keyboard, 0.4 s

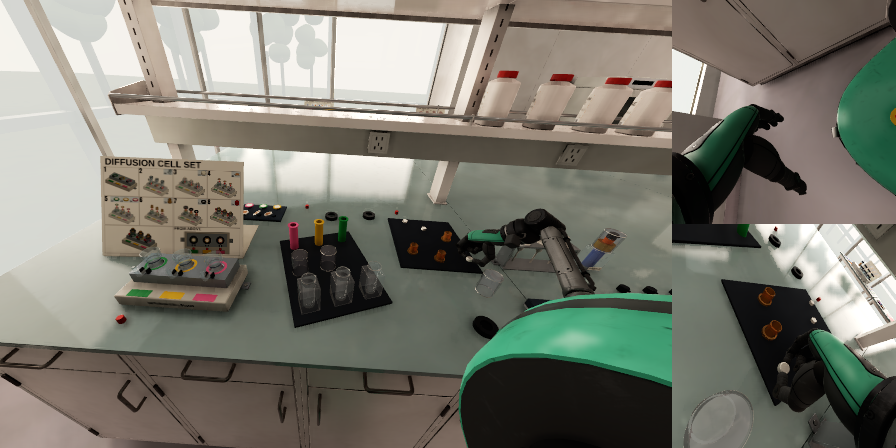R 446 462 535, -1 100 1, -57 -1 82, 5, tips 18 32 106, 18 60 108, 6 43 67, -10 40 59, -21 40 54. L -312 925 -182, -7 98 -20, 47 -14 -87, 96, tips 15 12 123, 21 -106 124, 4 -106 125, -13 -107 122, -28 -104 102. Base. Head -32 28. Camera 1344, 3 54 84, 100 -5 0

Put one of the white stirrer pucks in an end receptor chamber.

R> a96 r17 w1 q6 x5 middle 0 1 -2 ring 0 2 -3 little -1 1 -2
